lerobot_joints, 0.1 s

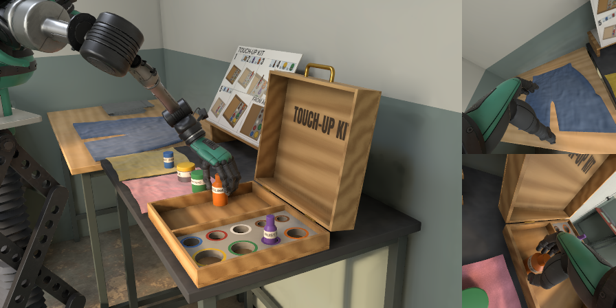R joints 30 84 -68 109 31 -70 122, 343 -496 59, 2 0 -100, 28 -96 1, 51, tips 15 14 124, 21 80 125, 4 80 125, -12 81 122, -28 83 109. L joints 67 71 -48 116 -112 82 -141, 479 287 383, 0 0 -100, -100 1 0, 96, tips 15 12 123, 21 -106 124, 4 -106 125, -13 -107 122, -28 -104 102. Torso joints 386. Base. Camera -451 -1261 509, 70 64 -31, 66 -75 -3
{"right_j1.pos": 29.9, "right_j2.pos": 84.1, "right_j3.pos": -67.9, "right_j4.pos": 109.0, "right_j5.pos": 30.6, "right_j6.pos": -70.3, "right_j7.pos": 122.2, "right_grip.pos": 53, "right_thumb_x.pos": 15.0, "right_thumb_y.pos": 14.1, "right_thumb_z.pos": 124.4, "right_index_x.pos": 21.2, "right_index_y.pos": 79.8, "right_index_z.pos": 125.1, "right_middle_x.pos": 4.2, "right_middle_y.pos": 80.2, "right_middle_z.pos": 125.0, "right_ring_x.pos": -12.3, "right_ring_y.pos": 81.4, "right_ring_z.pos": 121.9, "right_little_x.pos": -27.6, "right_little_y.pos": 83.1, "right_little_z.pos": 109.2, "left_j1.pos": 67.3, "left_j2.pos": 70.9, "left_j3.pos": -48.1, "left_j4.pos": 116.1, "left_j5.pos": -112.4, "left_j6.pos": 82.2, "left_j7.pos": -140.6, "left_grip.pos": 100, "left_thumb_x.pos": 15.1, "left_thumb_y.pos": 12.0, "left_thumb_z.pos": 123.1, "left_index_x.pos": 21.1, "left_index_y.pos": -105.6, "left_index_z.pos": 124.2, "left_middle_x.pos": 4.0, "left_middle_y.pos": -106.2, "left_middle_z.pos": 125.3, "left_ring_x.pos": -12.6, "left_ring_y.pos": -106.9, "left_ring_z.pos": 121.5, "left_little_x.pos": -28.1, "left_little_y.pos": -104.4, "left_little_z.pos": 102.2, "t1.pos": 385.7, "forward.pos": 0.0, "left.pos": 0.0, "turn_left.pos": 0.0}

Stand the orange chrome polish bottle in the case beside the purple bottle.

{"right_j1.pos": 29.7, "right_j2.pos": 83.6, "right_j3.pos": -68.0, "right_j4.pos": 108.3, "right_j5.pos": 30.3, "right_j6.pos": -70.0, "right_j7.pos": 122.3, "right_grip.pos": 54, "right_thumb_x.pos": 15.3, "right_thumb_y.pos": 13.8, "right_thumb_z.pos": 124.4, "right_index_x.pos": 21.2, "right_index_y.pos": 80.1, "right_index_z.pos": 125.1, "right_middle_x.pos": 4.2, "right_middle_y.pos": 80.4, "right_middle_z.pos": 124.8, "right_ring_x.pos": -12.4, "right_ring_y.pos": 81.2, "right_ring_z.pos": 121.9, "right_little_x.pos": -27.6, "right_little_y.pos": 82.4, "right_little_z.pos": 109.3, "left_j1.pos": 67.3, "left_j2.pos": 70.9, "left_j3.pos": -48.1, "left_j4.pos": 116.2, "left_j5.pos": -112.4, "left_j6.pos": 82.2, "left_j7.pos": -140.6, "left_grip.pos": 100, "left_thumb_x.pos": 15.0, "left_thumb_y.pos": 12.0, "left_thumb_z.pos": 123.1, "left_index_x.pos": 21.1, "left_index_y.pos": -105.6, "left_index_z.pos": 124.2, "left_middle_x.pos": 4.0, "left_middle_y.pos": -106.2, "left_middle_z.pos": 125.3, "left_ring_x.pos": -12.6, "left_ring_y.pos": -106.9, "left_ring_z.pos": 121.5, "left_little_x.pos": -28.1, "left_little_y.pos": -104.4, "left_little_z.pos": 102.2, "t1.pos": 385.7, "forward.pos": 0.0, "left.pos": 0.1, "turn_left.pos": 0.0}
